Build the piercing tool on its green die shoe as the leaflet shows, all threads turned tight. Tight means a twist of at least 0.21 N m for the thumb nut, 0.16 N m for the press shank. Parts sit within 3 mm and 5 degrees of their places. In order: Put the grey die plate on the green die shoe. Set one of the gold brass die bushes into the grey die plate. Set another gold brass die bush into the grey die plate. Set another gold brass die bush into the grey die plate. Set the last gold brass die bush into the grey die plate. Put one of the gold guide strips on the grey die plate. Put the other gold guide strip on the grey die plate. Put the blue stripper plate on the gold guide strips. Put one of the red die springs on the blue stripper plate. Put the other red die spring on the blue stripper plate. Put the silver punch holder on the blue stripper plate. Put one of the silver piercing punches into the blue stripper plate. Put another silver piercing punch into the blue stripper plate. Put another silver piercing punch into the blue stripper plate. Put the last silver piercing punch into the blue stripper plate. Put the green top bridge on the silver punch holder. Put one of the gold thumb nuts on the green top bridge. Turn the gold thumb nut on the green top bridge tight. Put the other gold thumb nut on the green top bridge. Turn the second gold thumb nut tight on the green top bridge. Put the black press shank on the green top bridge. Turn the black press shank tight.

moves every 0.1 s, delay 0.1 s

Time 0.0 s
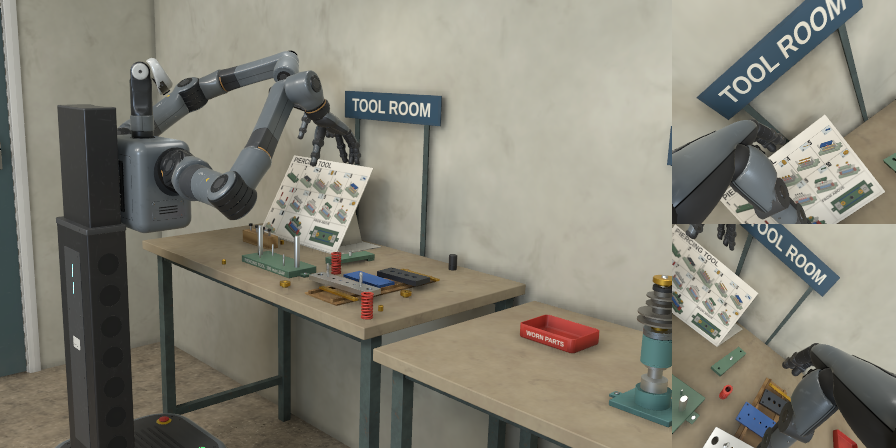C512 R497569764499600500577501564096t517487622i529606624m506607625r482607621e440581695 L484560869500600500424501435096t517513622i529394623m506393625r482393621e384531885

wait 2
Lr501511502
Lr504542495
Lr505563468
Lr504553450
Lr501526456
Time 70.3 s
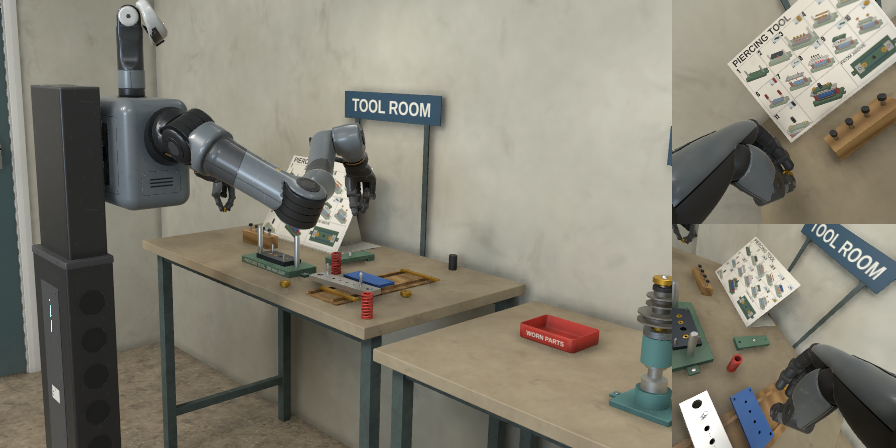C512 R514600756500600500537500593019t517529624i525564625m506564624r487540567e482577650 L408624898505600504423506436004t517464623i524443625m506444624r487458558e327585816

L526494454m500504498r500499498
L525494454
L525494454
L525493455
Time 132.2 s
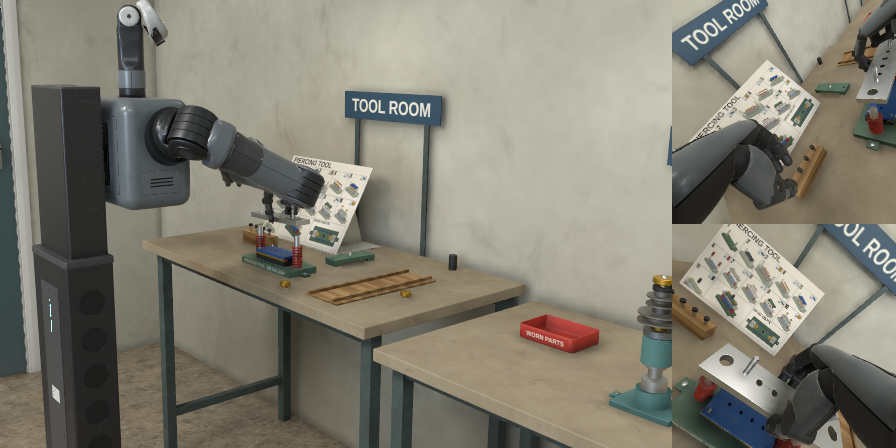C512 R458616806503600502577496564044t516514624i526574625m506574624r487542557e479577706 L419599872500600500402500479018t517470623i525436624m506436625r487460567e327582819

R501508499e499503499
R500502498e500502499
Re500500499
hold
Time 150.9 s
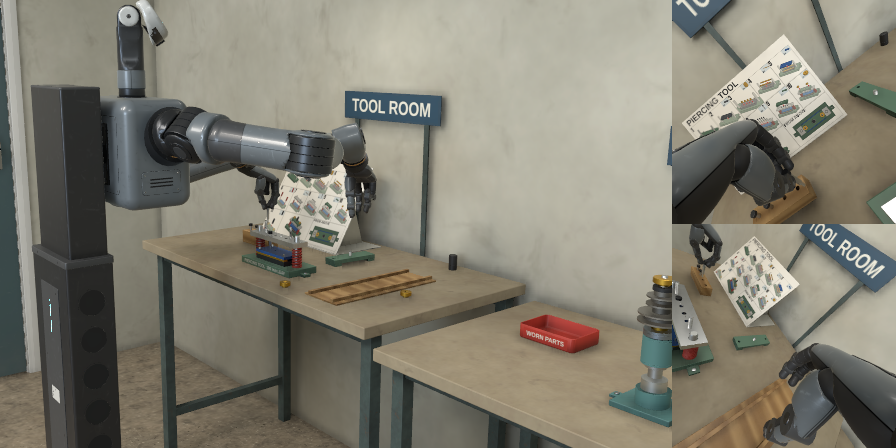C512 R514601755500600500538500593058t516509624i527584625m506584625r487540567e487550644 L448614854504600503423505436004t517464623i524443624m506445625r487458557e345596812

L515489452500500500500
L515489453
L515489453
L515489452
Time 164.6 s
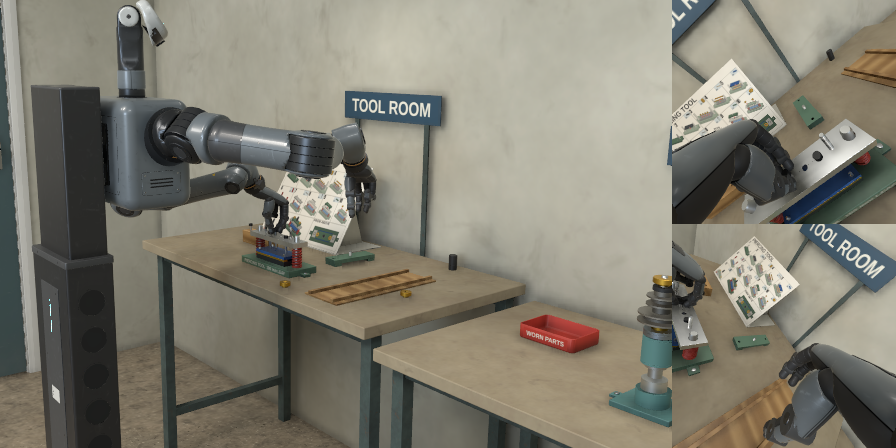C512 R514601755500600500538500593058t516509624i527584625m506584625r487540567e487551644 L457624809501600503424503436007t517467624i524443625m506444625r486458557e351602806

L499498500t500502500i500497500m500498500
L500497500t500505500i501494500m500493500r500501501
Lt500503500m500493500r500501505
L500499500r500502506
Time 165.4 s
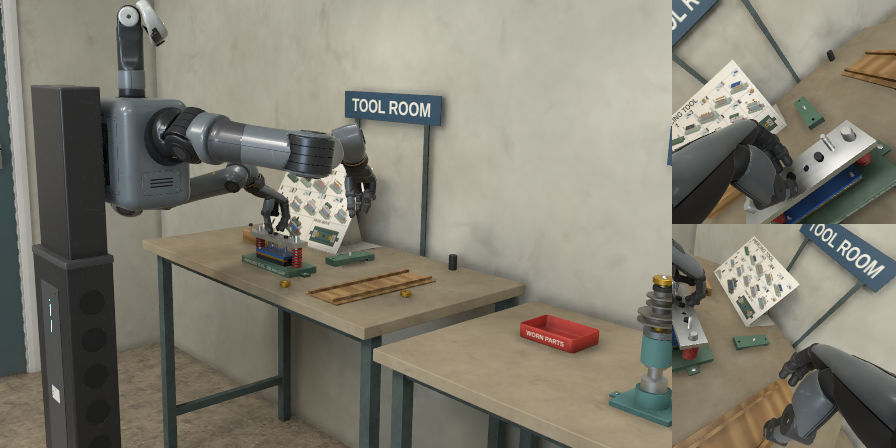C512 R514601755500600500538500593058t516509624i527584625m506584625r487540567e487551644 L457623809501600503424503436018t517471624i525436624m506436625r487460565e351602806

L499475503t500500499i500499500m500499500
L496466512r500500501
L492464524
L487476536e489487514
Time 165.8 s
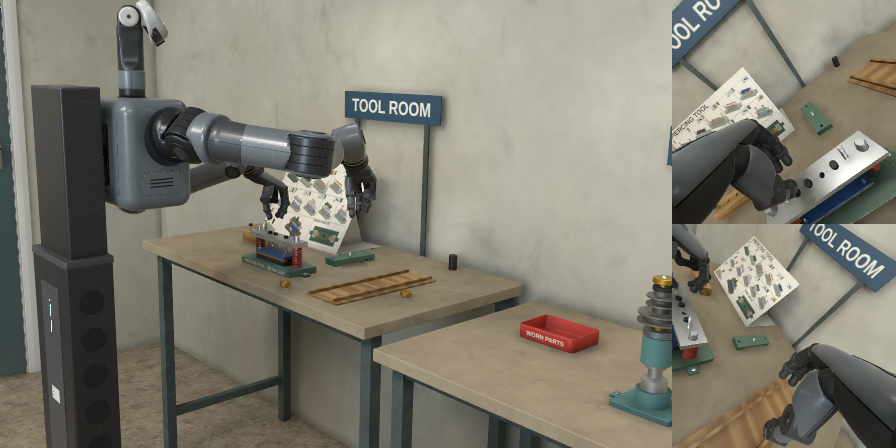C512 R514601755500600500538500593058t516509624i527584625m506584625r487540567e487551644 L456611812502600503424503436019t517471623i525436624m506435625r487460566e353601808

L483493546
L482504550t500500501
L483508550500500499500
L483509549
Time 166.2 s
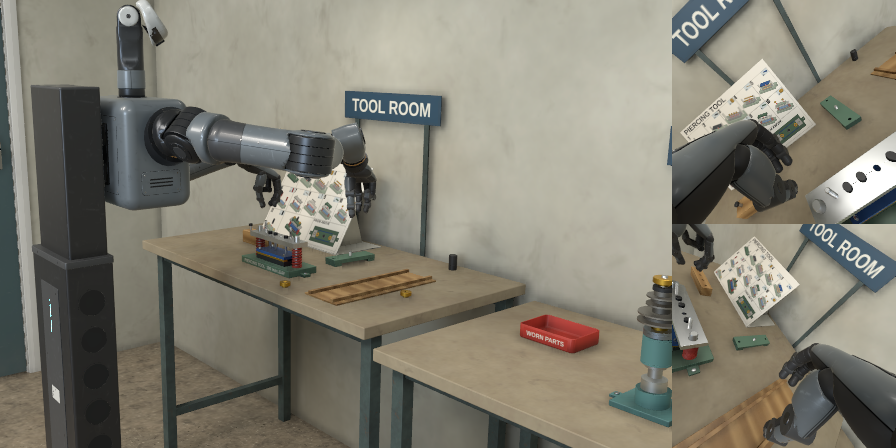C512 R513601755500600500538500593058t516509624i527584625m506584625r487540567e487550644 L449609832502600503423503436020t517471623i525435624m506435625r487460567e346596813

L483509549
L483509550501500499500
L482510550
L482510549
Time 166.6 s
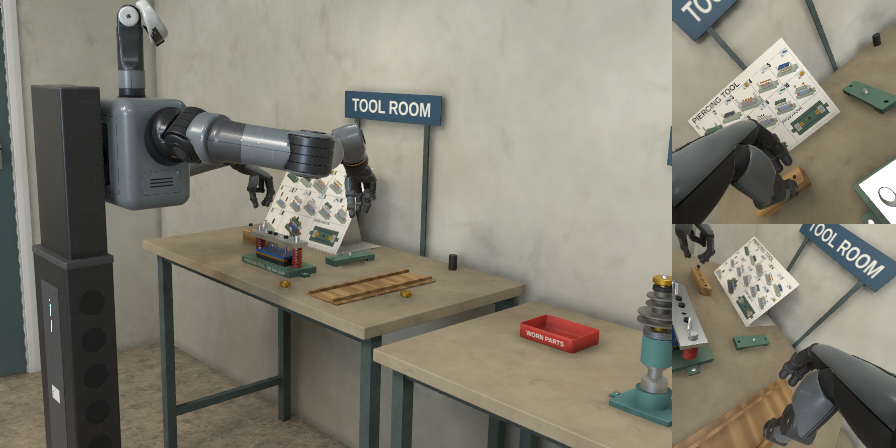C512 R514601755500600500538500593058t516509624i527584625m506584625r487540567e487550644 L441613854503600503423504436019t517471624i525435624m506435625r487460567e338593814

L483510549
L483509549500500499500
L483509548
L484514546
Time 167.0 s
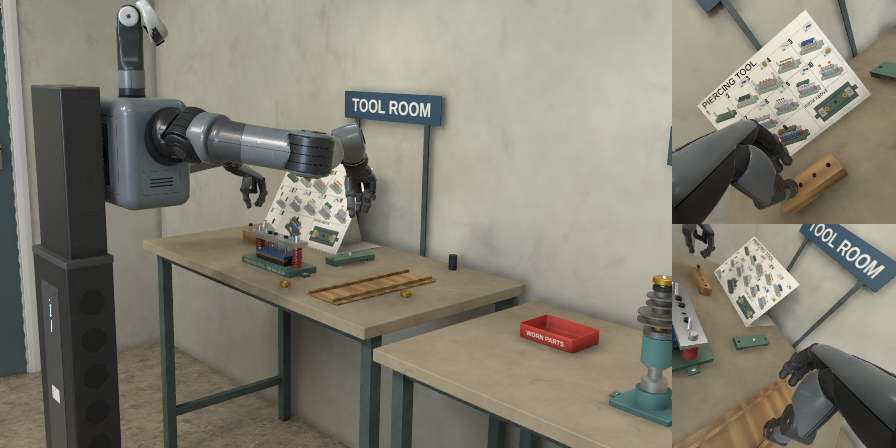C512 R514601755500600500538500593058t516509624i527584625m506584625r487540567e487550644 L434617876503600503423504436019t517471624i525435624m506435625r487460567e335589816

L486518540
L491520524
L497518509
L500512501
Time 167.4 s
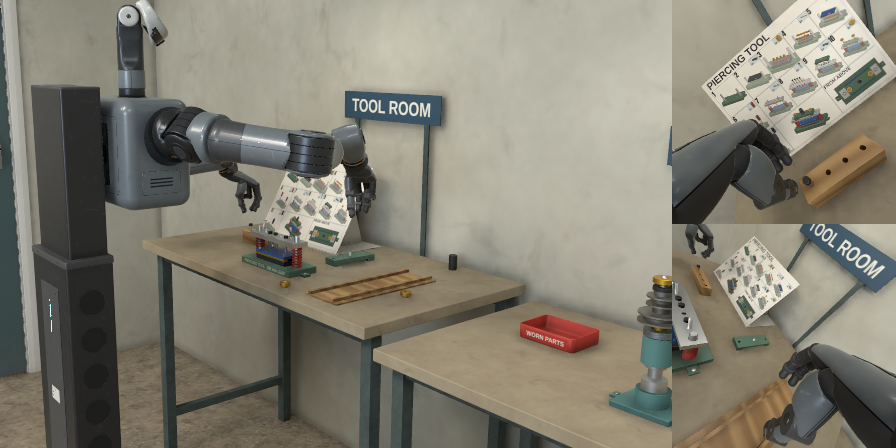C512 R513601756500600500538500593058t516509624i527584625m506584625r487540567e487550644 L428625890504600503423504436019t517471624i525435624m506435625r487460567e337587818

L500506499
hold
hold
hold
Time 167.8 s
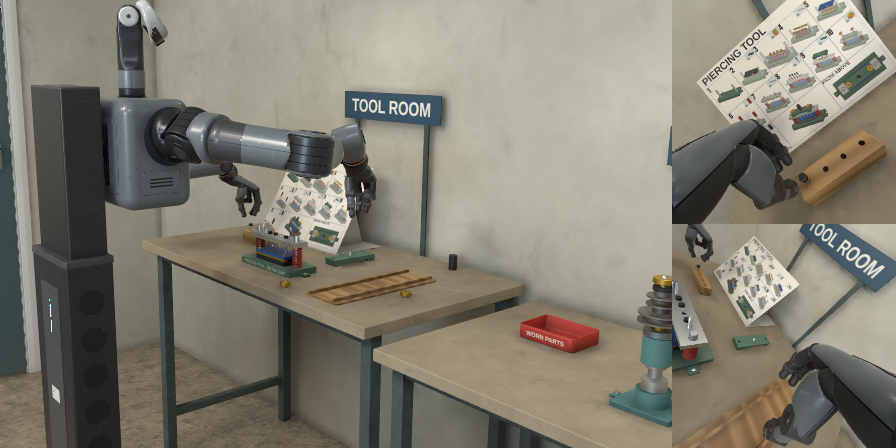C512 R514601755500600500538500593058t516509624i527584625m506584625r487540567e487550644 L428627890504600503423505436019t517471624i525435624m506435625r487460567e338588818

L503508496500500499500
L506516493
L504519494
L502517497t500496500i500502500m500503500e500503497
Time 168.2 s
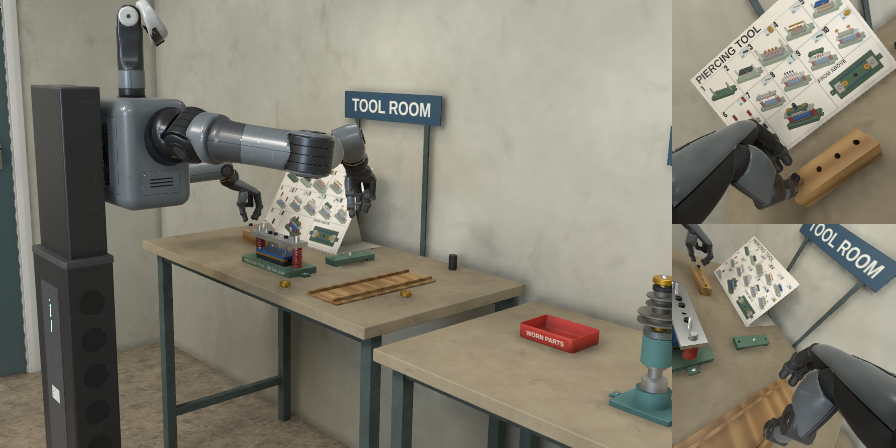C512 R513601755500600500538500593058t516509624i527584625m506584625r487540567e487550644 L430632888504600503423505436019t517471624i525435624m506435625r487460567e338590817

L501512499t500494500i500504500m500505500
L500506500t500494500i500504500m500505500
Lt500494500i500505500m500505500
L500501499t500494500i500505500m500505500
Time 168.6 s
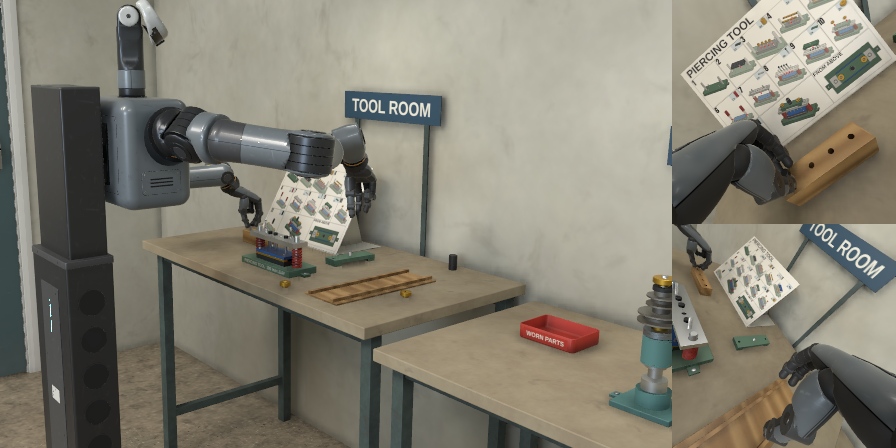C512 R513601755500600500538500593058t516509624i527584625m506584625r487540567e487550644 L430636888504600503423505436010t517466624i525439625m506440625r487460567e339591816

Lt500496500i500505500m500505500
Lt500500499i500505500m500500499
Lt501494498i500501499m500502498
Lt501489497i500502499m500504498r500500498
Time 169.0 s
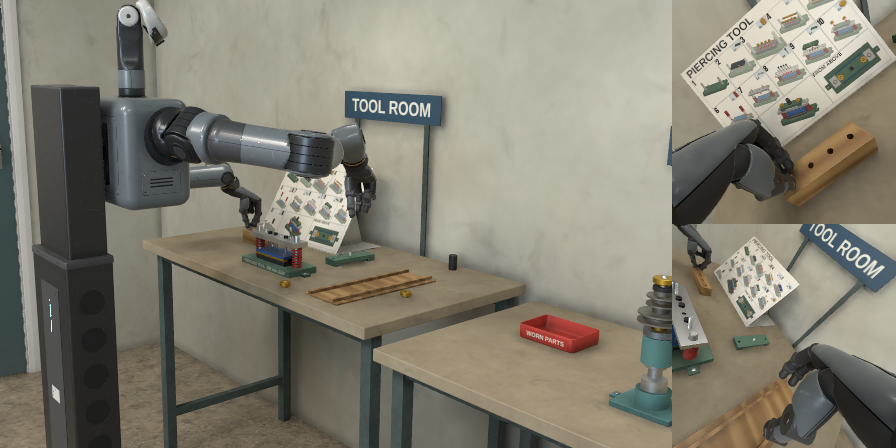C512 R513601755500600500538500593058t516509624i527584625m506584625r487540567e487550644 L430636888505600503423506436006t516465624i524443625m506442625r487460567e338591816

Lt501487496i500502498m500505498r500500497
Lt501491498i500503499m500504499
Lt501492497m500505498r500500497
L500498501i500504499r500500497
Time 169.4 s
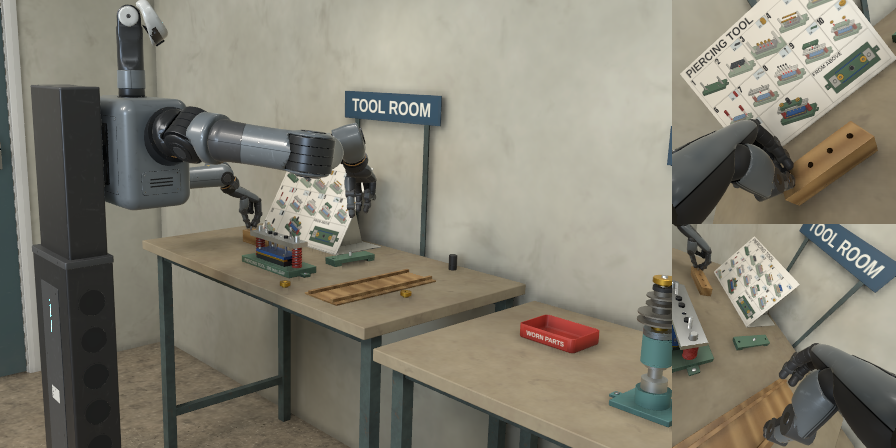C512 R513601755500600500538500593058t516509624i527584625m506584625r487540567e487550644 L430636888504600503423505436004t517462624i524442625m506442625r487460564e338591816

L500494501r500500497
L500484500
L500474498t501491498r500500497
L502465493
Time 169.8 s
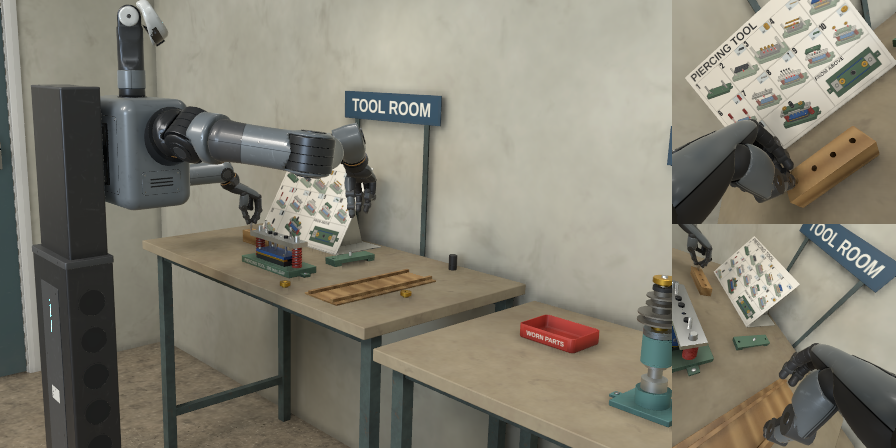C512 R514601755500600500538500593058t516509624i527584625m506584625r487540567e487550644 L430632888504600503423505436004t517463624i524442625m506442625r487460561e338590816

L505461484r500499497
L510469471t501490497
L515480460i500505499m500506498
L517488454500500500500t501489496i500505498r500499499
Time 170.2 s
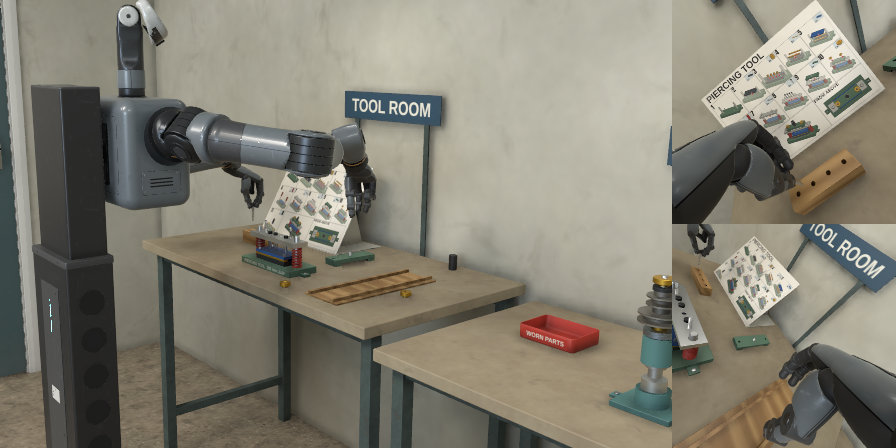C512 R513601755500600500538500593058t516509624i527584625m506584625r487540567e487550644 L434618878505600503423506436004t517462624i524442625m506442625r487459558e336588818

L518489453m500506497
L517490453r500499499
L517490453r500499499
L517490453
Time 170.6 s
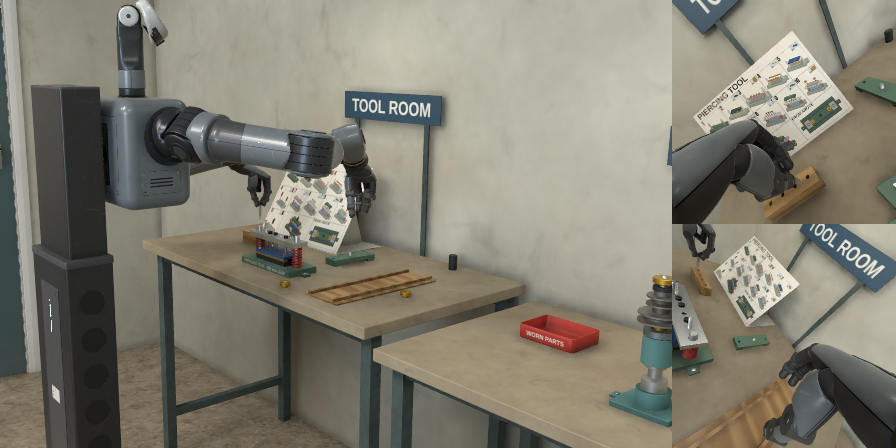C512 R514601755500600500538500593058t516509624i527584625m506584625r487540567e487550644 L441613858505600504424506436003t517462624i524443624m506442625r487458557e337592815

L518490453
L518490453
L517490453
L517490453
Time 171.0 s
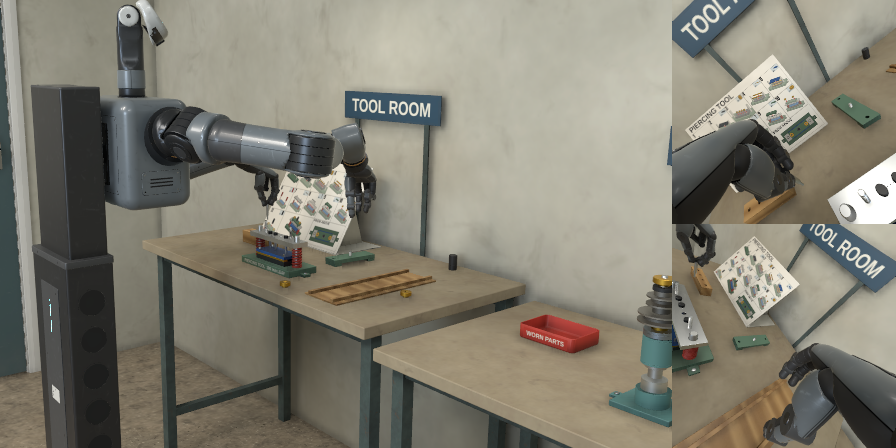C512 R514601755500600500538500593058t516509624i527584625m506584625r487540567e487550644 L449608837505600504424506436003t517462624i524443624m506442625r486457556e343595813

L517489453e524504498
L517490453e526503497
L517492454e528504494
L516501458e523505491
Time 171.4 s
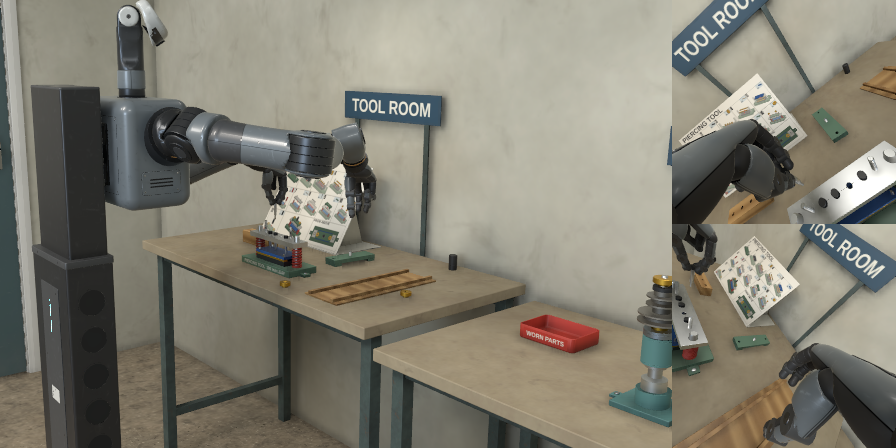C512 R513601755500600500538500593058t516509624i527584625m506584625r487540567e487551644 L457604816505600504424506436003t517462624i524443624m506442625r486457556e353597811

L513511465e516506490
L507517479e505506492
L502518493e497505495
L500512499e496503498
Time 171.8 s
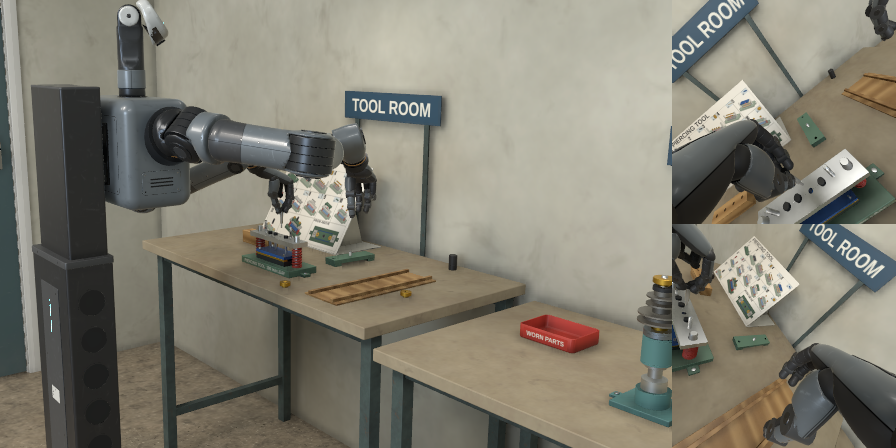C512 R514601755500600500538500593058t516509624i527584625m506584625r487540567e487550644 L461609804505600504423506436003t517462624i524443624m506442625r486457556e360600807

L500505500
L500502500
hold
hold
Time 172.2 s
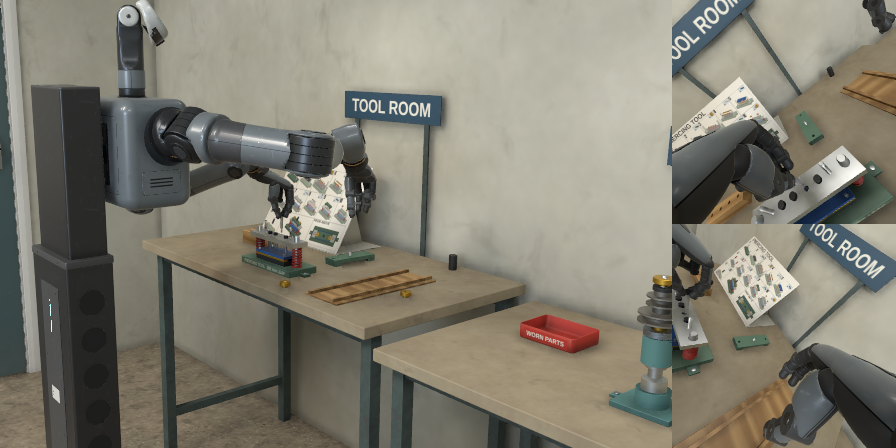C512 R514601755500600500538500593058t516509624i527584625m506584625r487540567e487550644 L461611804505600503423506436003t517462624i524443624m506442625r486457556e359601807

hold
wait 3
L499501499501500499500
L497504498502500499500
L497507498
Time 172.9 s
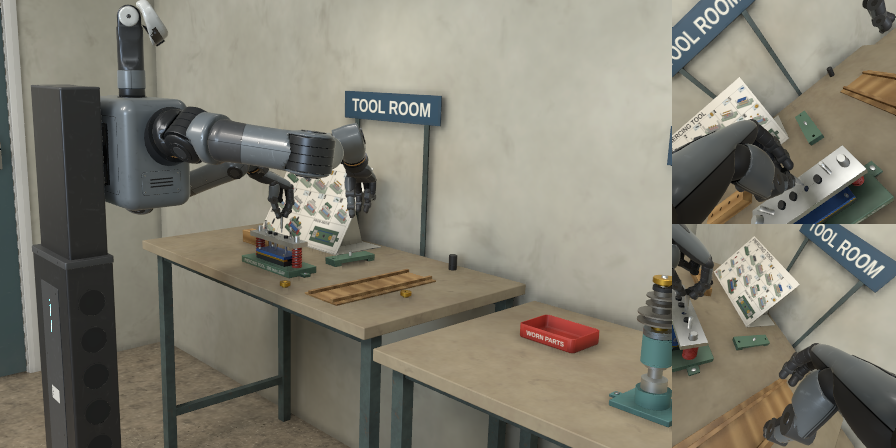C512 R514601755500600500538500593058t516509624i527584625m506584625r487540567e487550644 L461612804505600504423507436003t517462624i524443624m506442625r486457556e358601807

L499508499501500500500
L500509500
L500510500t500490497
L500510500
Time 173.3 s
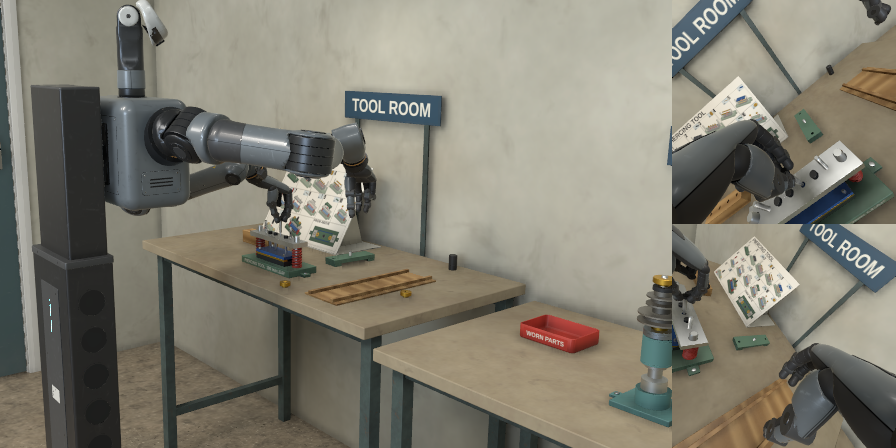C512 R513601755500600500538500593058t516509624i527584625m506584625r487540567e487550644 L461615803506600506423508436003t517462624i524443624m506442625r486457556e357602806

L500508500
L499504500
hold
hold
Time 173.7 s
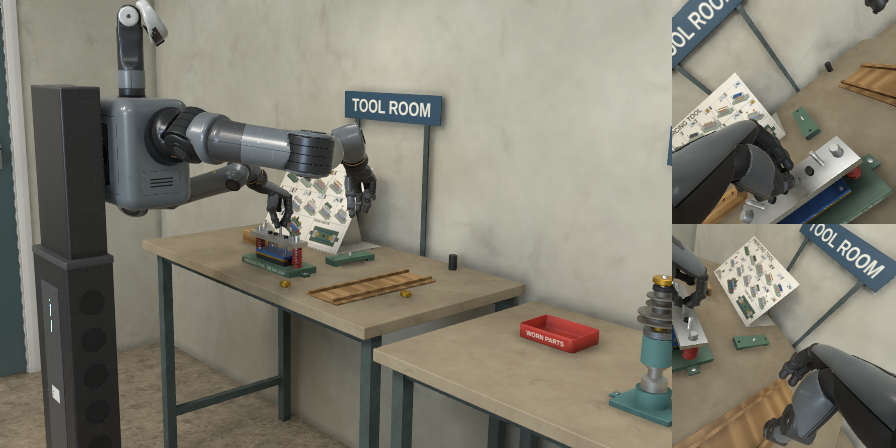C512 R514601755500600500538500593058t516509624i527584625m506584625r487540567e487550644 L461619803505600506423508436004t516462624i524443624m506442625r486457556e355602805

hold
L500506500
L500512500
L500512500
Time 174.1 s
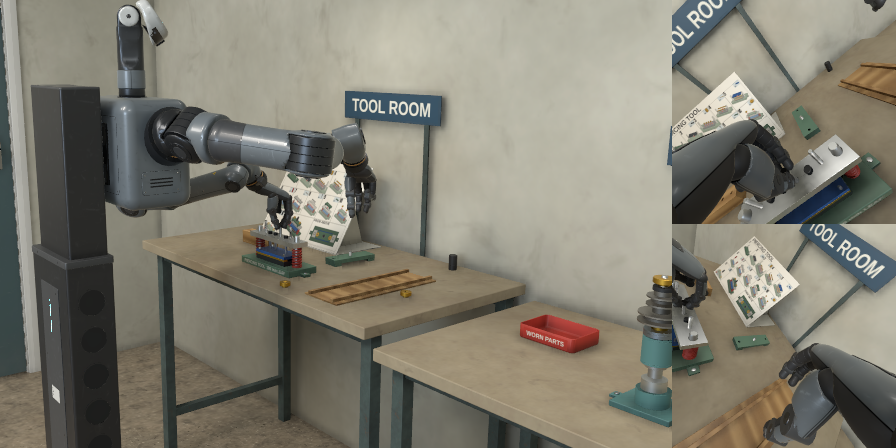C512 R514601755500600500538500593058t516509624i527584625m506584625r487540567e487550644 L461620803506600506423508436004t516462624i524443624m506442625r486457556e355602805

L500509500t500492497i500504499m500505498
L500506500t500497499i500501499m500502499
Lt500501500i500499500m500499500
Lt500501500i500498500
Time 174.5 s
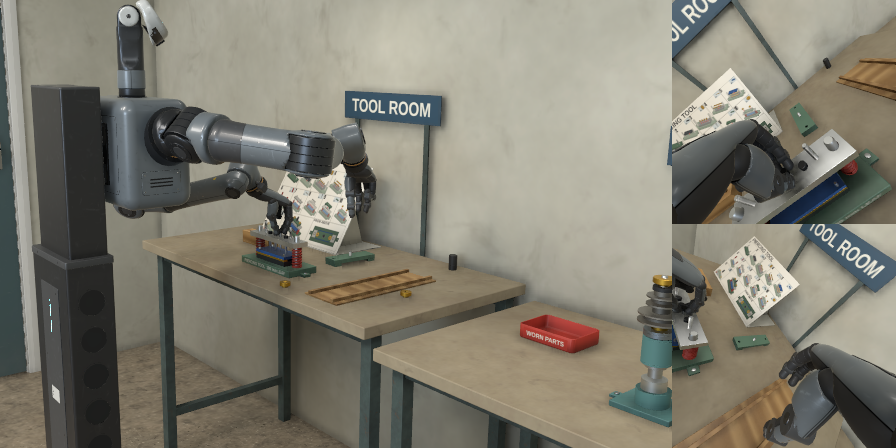C512 R514601755500600500538500593058t516509624i527584625m506584625r487540567e487550644 L461624803506600506423508436005t516463624i524443624m506442625r486457556e354603804

Lt500502500i500498500m500498500
L500498500t500502500i500497500m500498500
L500497500t500507500i501494500m500494500r500501502
L500497499t501506500m500495500r500501505
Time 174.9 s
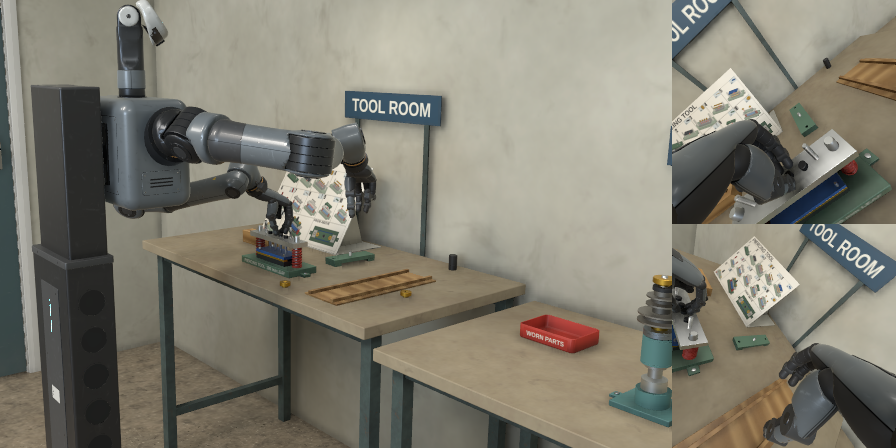C512 R514601755500600500538500593058t516509624i527584625m506584625r487540567e487550644 L461623803506600506423508436010t516466624i525440624m506439625r486457556e354603804

Lt501504500i500498501m500498500r500502507
Lr500502506
Li500501500r500501505
L499498501r500500504
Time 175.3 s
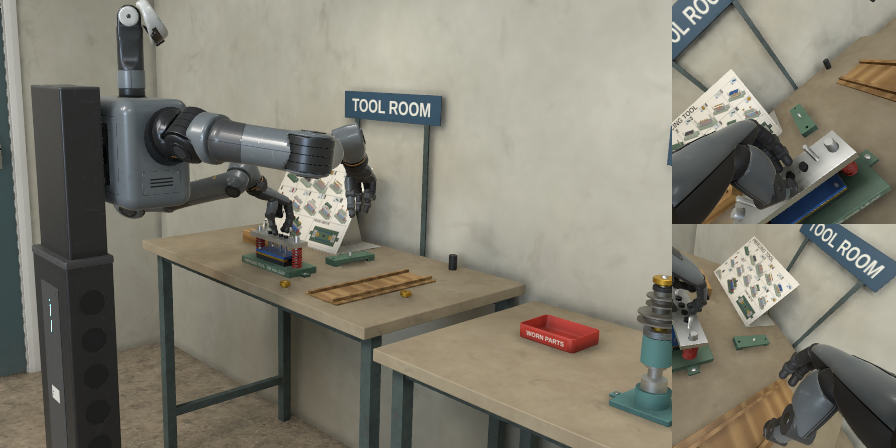C512 R514601755500600500538500593058t516509624i527584625m506584625r487540567e487550644 L461623803506600506423508436018t517471624i525436625m506436625r487460563e354603804

L499489501
L497478502i500499500
L488471508500502500500e495492511
L477469516500505500500
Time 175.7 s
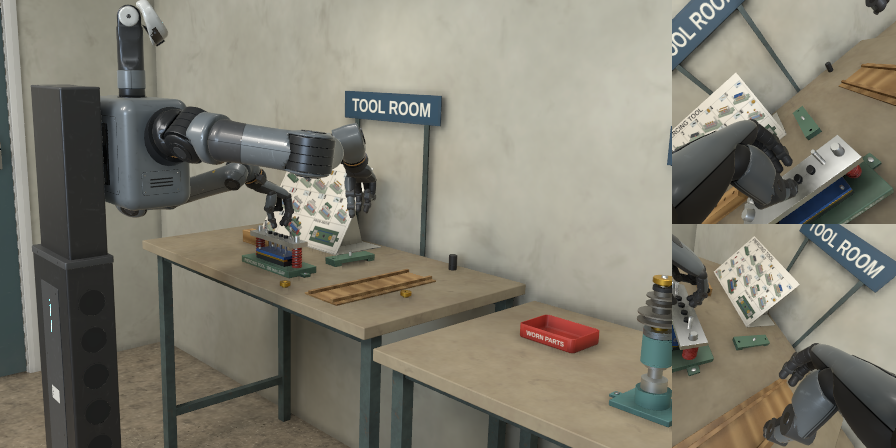C512 R514601755500600500538500593058t516509624i527584625m506584625r487540567e487550644 L459616804506600506423508437018t517471624i525436624m506436625r487460567e355602805

L468476523499507501500
L462483527499508501500
L460487528499508501500
L460488527499508502500
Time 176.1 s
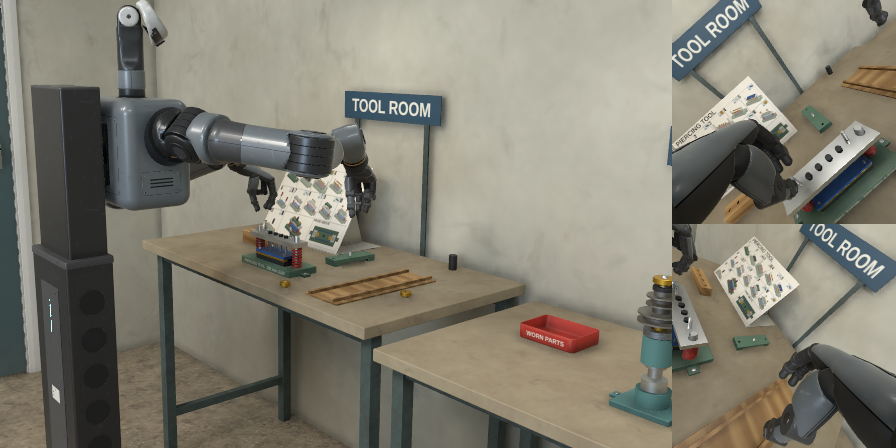C512 R513601755500600500538500593058t516509624i527584625m506584625r487540567e487551644 L445607814506600504417507445018t517471624i525436625m506436625r487460567e342598810

L460488527499508502500
L460488528500508501500
L460488528500508501500
L461488528499508502500
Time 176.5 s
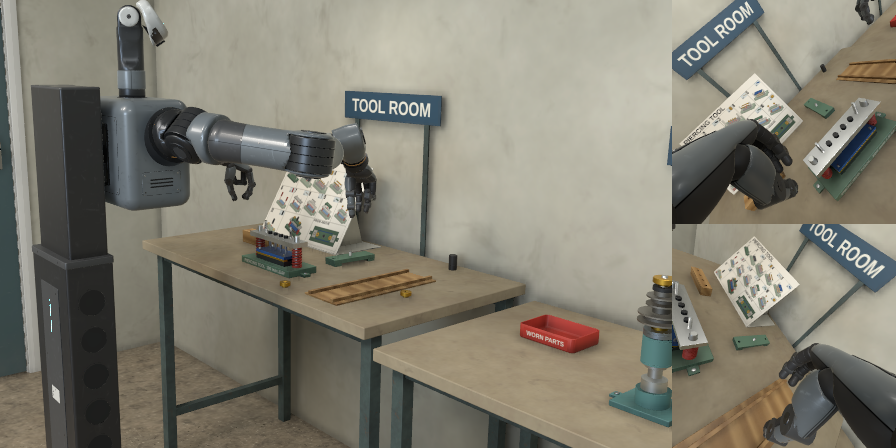C512 R514601755500600500538500593058t516509624i527584625m506584625r487540567e487551644 L427602826504600503410505456018t517471624i525436625m506436625r487460567e322591810

L461487529499509502500
L461487529499509502500
L460488528499508502500
L460489528499508501500
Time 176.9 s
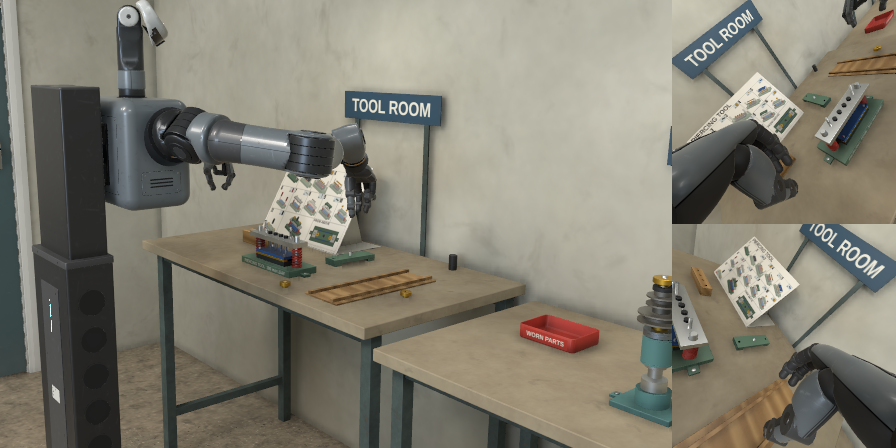C512 R514601755500600500538500593058t516509624i527584625m506584625r487540567e487551644 L410596838502600501405502468018t517471624i525436625m506436625r487460567e309586805

L463494526499507501500
L468501523500507502500
L480509514
L492513506
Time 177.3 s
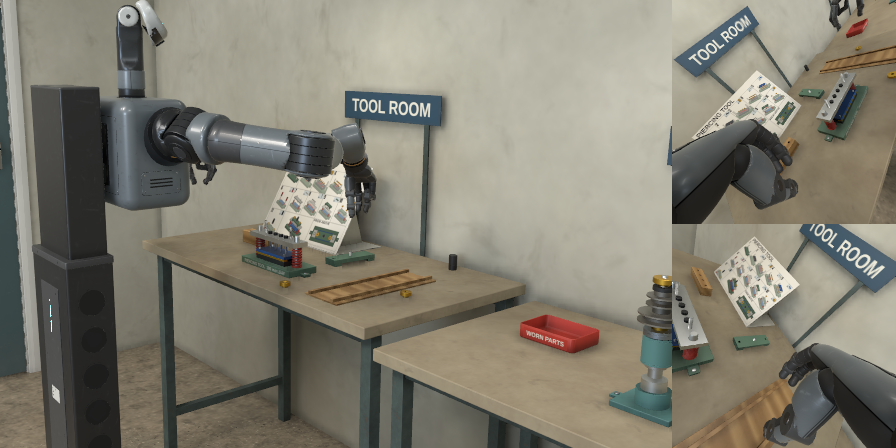C512 R513601755500600500538500593058t516509624i527584625m506584625r487540567e487551644 L394595849501600500402501479018t517471624i525436625m506436625r487460567e304585801

L498511501
L500505500500500500500
L500502500
hold
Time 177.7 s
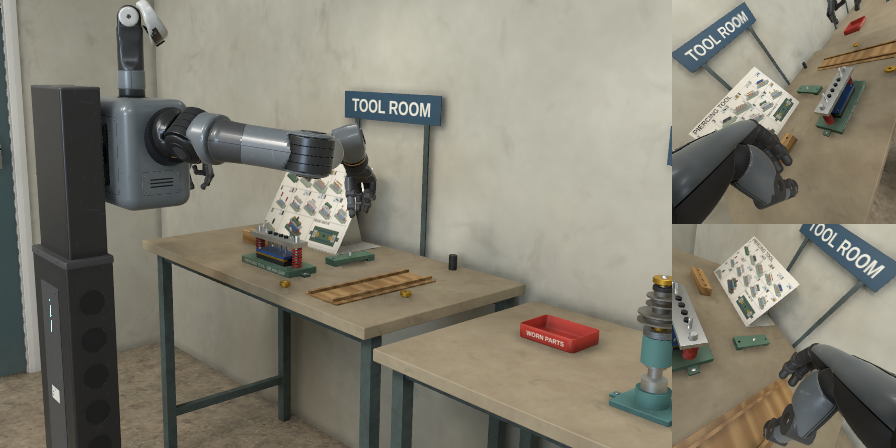C512 R514601755500600500538500593058t516509624i527584625m506584625r487540567e487551644 L393599850500600500402500479018t517471624i525436625m506436625r487460567e303586799

L500500500
hold
B501500500
B509500500
B524500500
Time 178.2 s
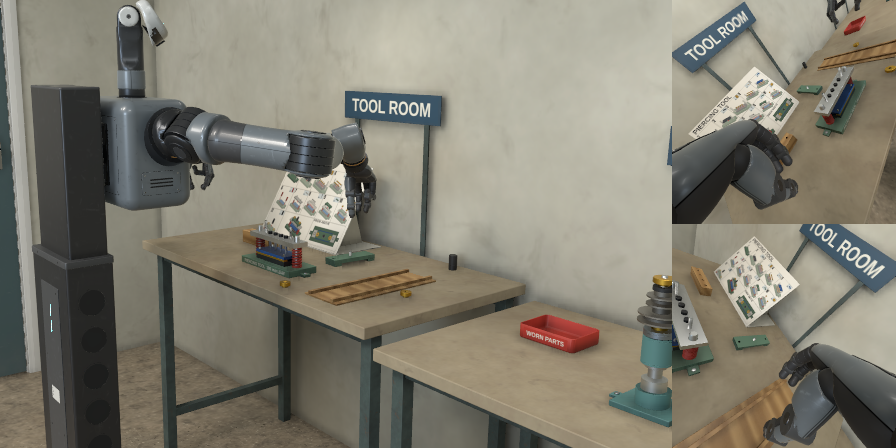C512 R514601755500600500538500593058t516509624i527584625m506584625r487540567e487551644 L393599850500600500402500479018t517471624i525436625m506436625r487460567e303586799

B539500500
B548500500
B552500500
B549500500
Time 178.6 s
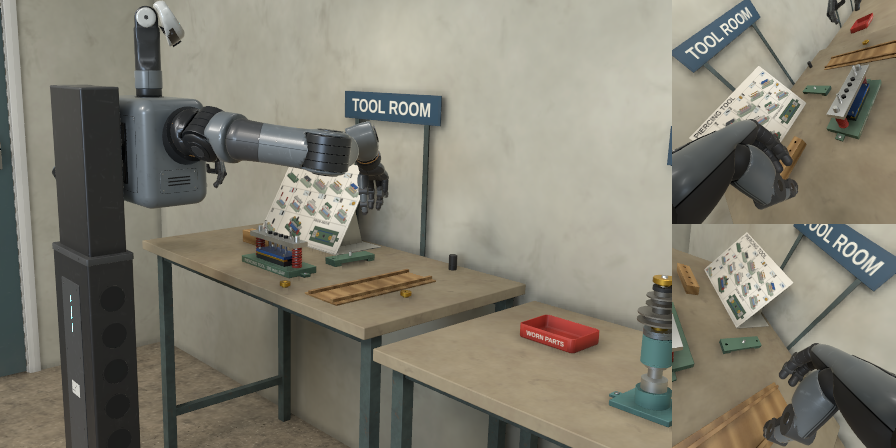C512 R525600765500600500538500593058t516509624i527584625m506584625r487540567e498551653 L405599859501600500402501479018t517471624i525436625m506436625r487460567e314586808

B539500500
B524500500
hold
hold
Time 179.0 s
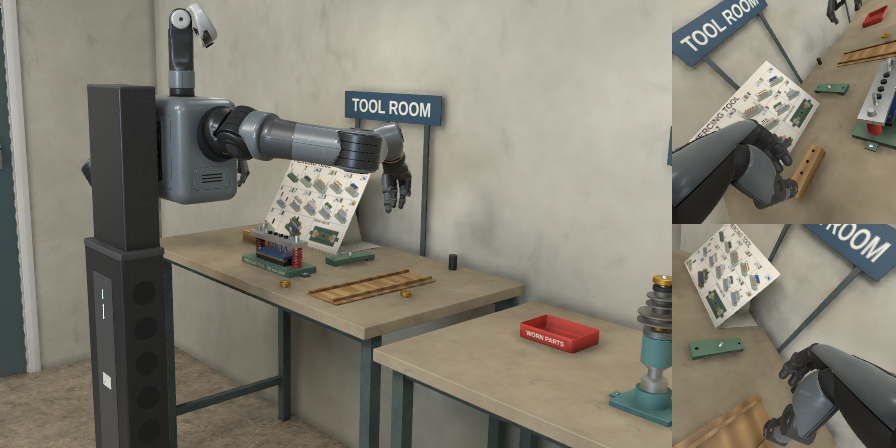C512 R539601776499600500538501593058t516509624i527584625m506584625r487540567e511551664 L419599871500600500402500479018t517471624i525436625m506436625r487460567e328586820

hold
hold
hold
hold
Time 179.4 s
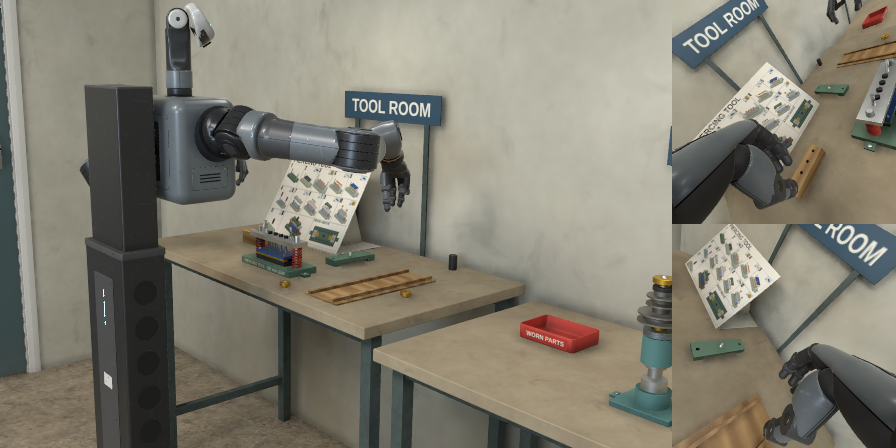C512 R538600775500600500538500593058t516509624i527584625m506584625r487540567e511551664 L418598870501600500402501479018t517471624i525436625m506436625r487460567e327586819

hold
hold
hold
hold
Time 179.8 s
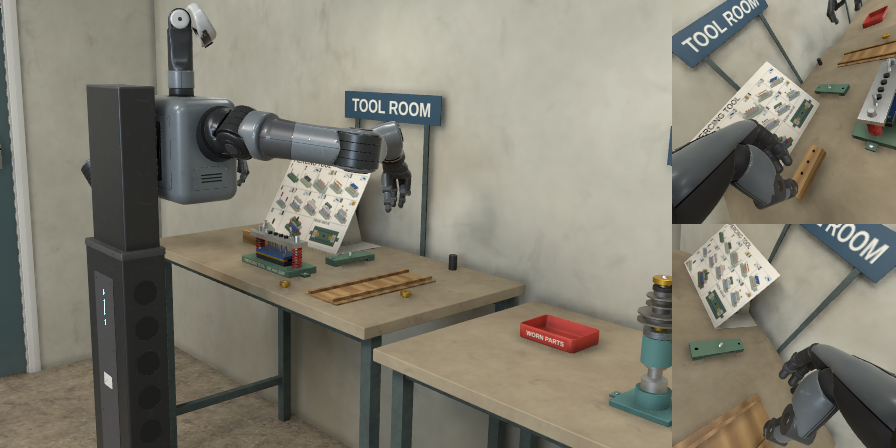C512 R538601776500600500538500593058t516509624i527584625m506584625r487540567e511551664 L418599870500600500402500479018t517471624i525436625m506436625r487460567e328586819

R499490503500498500500t500499500i500501500m500501500
R497482507500496500500
R491490516500491500500
R487505525501486500500i500501500
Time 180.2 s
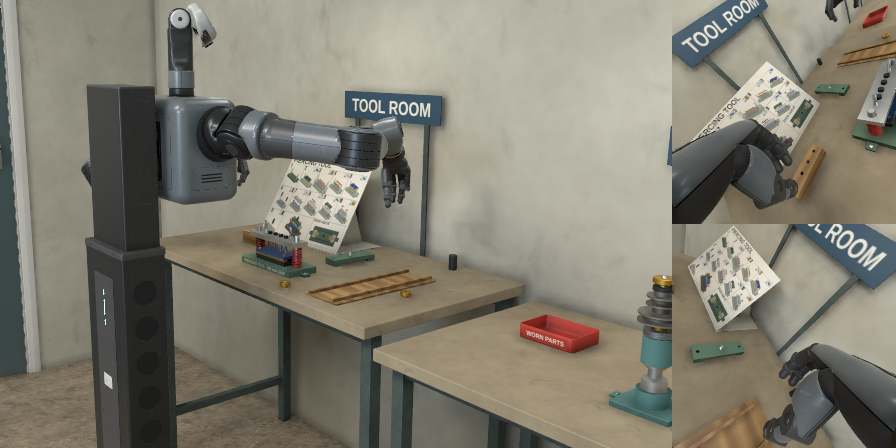C512 R538597777500600500535500594059t516509624i527585625m506585625r487540567e512549665 L419599870500600500402500479018t517471624i525436625m506436625r487460567e328586819

R486515529501483500500
R486519530500483500500
R485519530500483500500
R485519529501483500500
